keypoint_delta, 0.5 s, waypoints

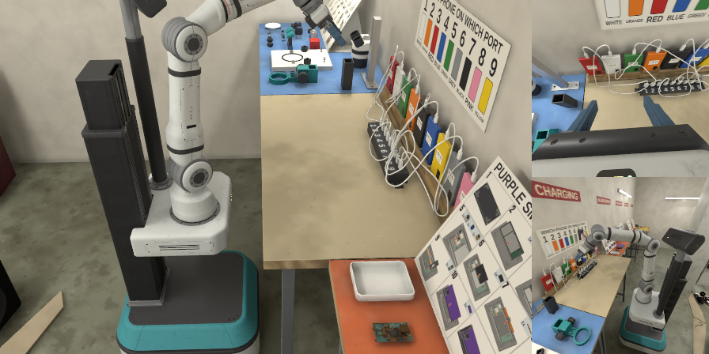R 219 490 1403, 66 75 0, 2 -1 -100, 80. Base. Camera 772, -1 59 81, 100 1 0

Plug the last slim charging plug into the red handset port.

R413467401495506498493506498 B500500501
